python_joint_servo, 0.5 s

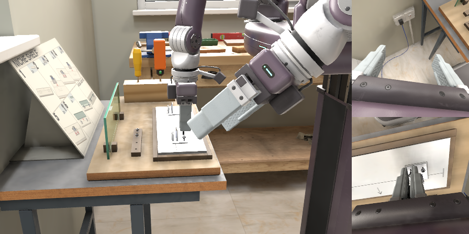R joints -41 36 43 85 0 16 42, 340 52 857, 1 0 -100, 2 100 0, 8. L joints 68 31 17 113 75 48 5, 341 452 1016, 67 -25 -69, -55 -80 -24, 94. Torso joints 782. Base. Camera 435 901 1190, -8 -94 -34, -100 9 -1
right.servo_j([-0.710, 0.628, 0.746, 1.481, -0.004, 0.276, 0.731])
right.gripper.move(0.008)
left.servo_j([1.182, 0.548, 0.304, 1.973, 1.310, 0.840, 0.087])
left.gripper.move(0.094)
torso.move(0.782)
base.move(0.000, 0.000, 0.000)

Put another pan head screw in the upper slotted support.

right.servo_j([-0.709, 0.652, 0.749, 1.465, -0.004, 0.265, 0.730])
right.gripper.move(0.000)
